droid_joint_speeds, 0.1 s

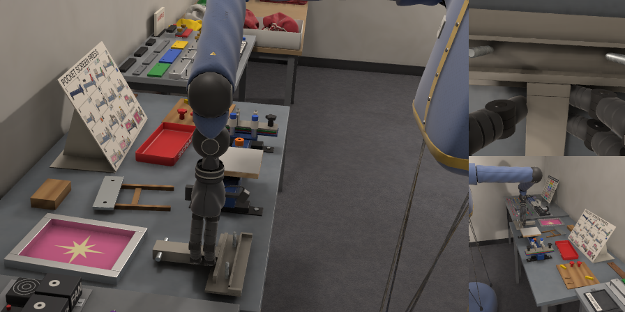R joints 89 -1 -113 94 -67 -3 97, 627 208 39, 0 1 -100, 4 100 1, 33, tips 0 -28 176, 15 28 177, -15 28 178. Torso joints 782. Base. Camera 487 1346 801, 7 -90 -42, -99 -10 5

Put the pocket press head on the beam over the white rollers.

[0.21, 0.08, 0.22, 0.22, -0.20, 0.15, 0.13, 0.88, 0.000, 0.000, 0.000, 0.000, 0.000, 0.000, 0.000, 0.000, 0.000, 0.000, 0.000, 0.000, 0.00]
